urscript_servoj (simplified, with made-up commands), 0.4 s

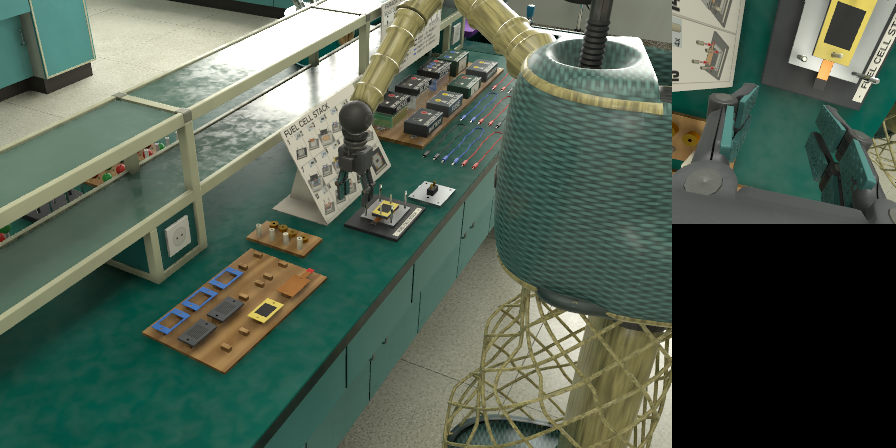R joints 123 49 33 127 89 54 -5, 566 -265 952, 0 0 -100, -95 30 0, 61. Torso joints 759. Base. Camera 233 1411 1934, 19 -82 -53, -97 -22 0
servoj([2.1397, 0.8633, 0.5733, 2.2155, 1.5583, 0.9347, -0.0957])
rq_move(117)
set_torso([0.759])
set_base([0.000, 0.000, 0.0000])

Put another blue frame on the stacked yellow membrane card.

servoj([2.0401, 0.6787, 0.7024, 2.0669, 1.6557, 0.9215, -0.0575])
set_base([0.000, 0.000, 0.0003])
